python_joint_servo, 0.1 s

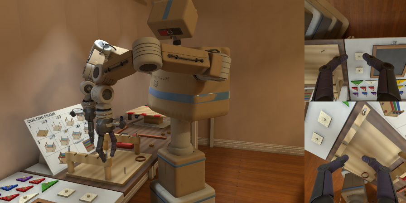R joints 110 1 -128 85 -54 23 -79, 418 -113 180, -1 0 -100, -30 -95 0, 33, tips 0 -25 146, 0 25 147. L joints 103 6 -116 82 -70 16 27, 419 131 181, -2 3 -100, 76 65 1, 37, tips 0 27 146, 0 -27 146. Torso joints 585. Base. Camera 669 1002 548, -45 -88 -18, -89 46 -3
right.servo_j([1.913, 0.021, -2.229, 1.476, -0.946, 0.402, -1.370])
right.gripper.move(0.033)
right.move_thumb(0.000, -0.025, 0.146)
right.move_index(0.000, 0.025, 0.147)
left.servo_j([1.800, 0.097, -2.017, 1.426, -1.218, 0.282, 0.468])
left.gripper.move(0.037)
left.move_thumb(0.000, 0.027, 0.146)
left.move_index(0.000, -0.027, 0.146)
torso.move(0.585)
base.move(0.000, 0.000, 0.000)

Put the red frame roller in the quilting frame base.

right.servo_j([1.919, 0.034, -2.230, 1.499, -0.946, 0.383, -1.653])
left.servo_j([1.798, 0.096, -2.019, 1.424, -1.216, 0.280, 0.467])
torso.move(0.586)
base.move(0.000, 0.000, 0.001)
